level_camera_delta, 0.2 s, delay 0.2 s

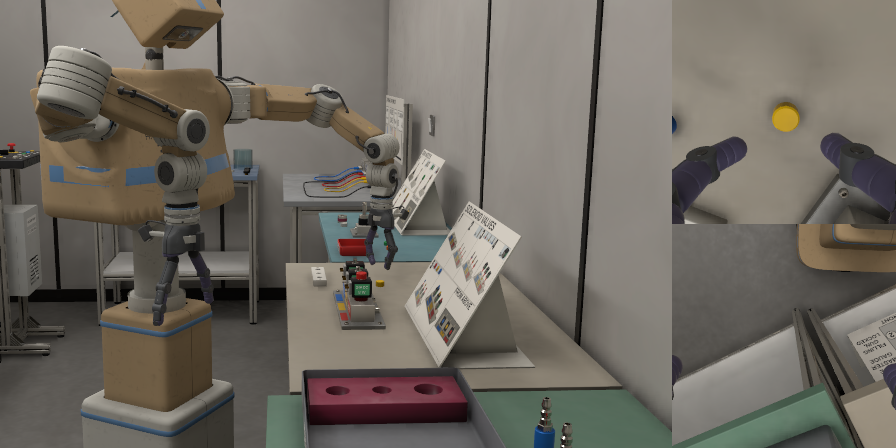R -259 409 1376, 0 100 -1, 43 0 90, 126, tips 0 -74 146, 0 74 147. L 123 510 2149, -1 100 0, 56 0 -83, 47, tips 0 32 145, 0 -32 146. Base. Camera 1426, 0 19 98, 100 -1 0

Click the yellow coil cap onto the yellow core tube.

R500500500i500500500 L501508501500500499501t500501500i500499500 B500500500
